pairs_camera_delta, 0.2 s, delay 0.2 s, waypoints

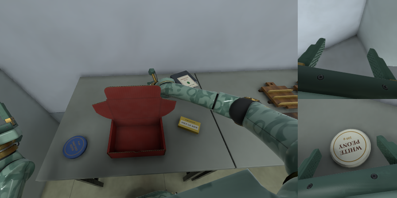R -40 -57 724, -57 -5 82, 70 -55 46, 110. L -449 16 312, -30 -92 -23, -76 38 -52, 84. Base. Head -15 51. Camera 1332, 0 -63 -77

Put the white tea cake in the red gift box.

R: position x=-18 y=+8 z=+38 rotation rx=+0.1 ry=+0.0 rz=+0.0 | L: position x=+30 y=-11 z=+34 rotation rx=-14.9 ry=-3.5 rz=+8.8 | base forward=+0 left=+1 turn_left=+0.0 | head pan=+0.8 tilt=-0.2
